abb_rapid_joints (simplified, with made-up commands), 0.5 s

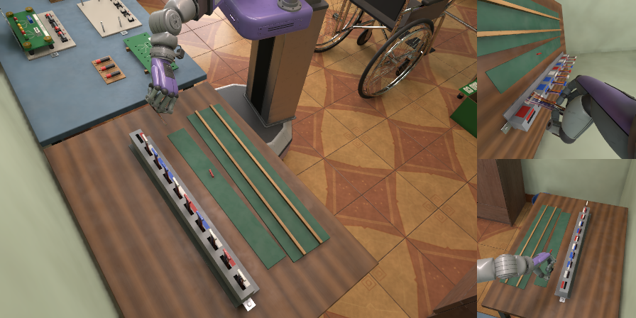R joints -39 89 36 27 -41 -92, 550 457 934, 66 14 -74, -22 98 -1, 0, tips 17 33 104, 18 61 105, 6 34 82, -8 30 73, -18 31 66. Torso joints 607. Base. Camera 649 1097 1593, -30 -50 -81, -90 43 7
MoveAbsJ [-38.6,88.7,35.9,27.2,-40.9,-91.8], v10, fine, tool0;
g_MoveTo 0.0;
Set_thumb [17.4,33.2,104.3];
Set_index [18.4,61.1,104.7];
Set_middle [6.4,34.2,81.8];
Set_ring [-8.3,30.3,73.3];
Set_little [-17.8,31.5,66.0];
Set_torso [607.0];
Set_base [0.0,0.0,0.0];

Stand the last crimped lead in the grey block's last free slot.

MoveAbsJ [-37.5,82.2,48.4,45.7,-21.3,-122.7], v150, fine, tool0;
g_MoveTo 0.5;
Set_thumb [17.2,34.0,103.5];
Set_index [18.8,60.1,103.7];
Set_middle [6.3,34.3,81.9];
Set_ring [-8.5,30.1,73.1];
Set_little [-17.3,31.7,66.8];
Set_base [0.0,-0.1,0.0];
